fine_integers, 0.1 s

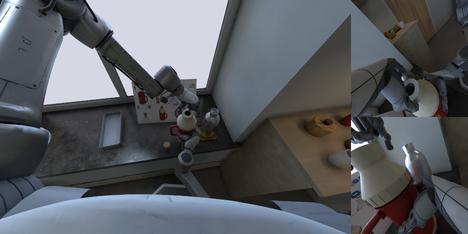R 516 -44 99, 81 39 -44, 43 -90 0, 95, tips 9 -7 134, 26 105 137, 7 103 137, -11 102 132. L 518 -45 258, 1 -1 -100, 12 99 -1, 47, tips 11 -7 134, 16 -94 136, 7 -47 80, -11 -43 71. Base. Head 3 54. Camera 127 4 771, 58 3 -81, 5 -100 0
51565,-4382,9936,-24193,-5467,-15076,9457,924,-677,13353,2553,10498,13662,678,10302,13653,-1059,10168,13200,51791,-4451,25772,1919,31265,-119,4740,1143,-696,13408,1626,-9412,13574,694,-4698,7971,-1066,-4338,7091,0,0,0,541,9432

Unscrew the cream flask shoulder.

51543,-4451,9976,-24187,-5480,-15088,7961,-170,2959,13454,2476,9283,13857,663,8710,13551,-1055,9577,13302,51755,-4369,25864,8668,30154,1,4695,1128,-706,13412,1619,-9460,13580,695,-4699,7980,-1067,-4370,7020,5,8,3,534,9432
